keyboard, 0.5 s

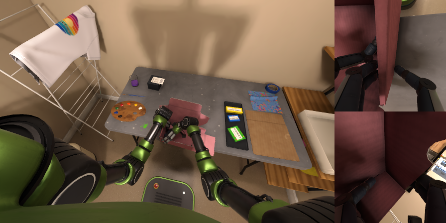R -16 848 344, -74 57 -37, -11 -63 -77, 68, tips 0 -41 145, 12 44 146, -12 44 147. L -19 858 442, 28 96 6, -91 25 32, 17, tips 0 17 143, 12 -17 144, -12 -17 146. Base. Camera 1650, 0 83 56, 100 0 0

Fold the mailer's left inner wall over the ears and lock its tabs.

R> z36 L> a2 r48 w7 i1 e8 l18 z32 thumb 0 15 2 index 0 -15 2 middle 0 -14 0
